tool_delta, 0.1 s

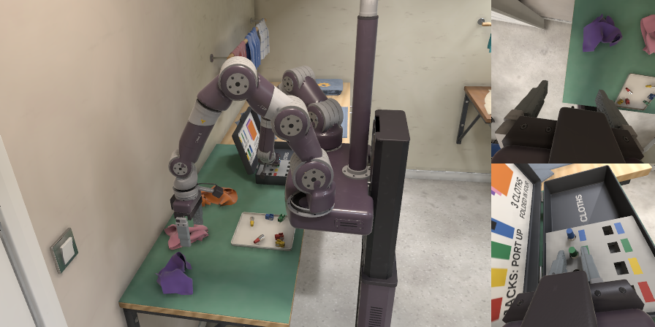R 71 977 1827, 15 65 74, 98 2 -22, 30. L -197 749 1014, 0 100 0, 24 0 97, 94. Base. Camera 1040, -3 47 88, 100 6 0

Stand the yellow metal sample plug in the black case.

R507499481500500500500 L500500500500500500500 B500500500
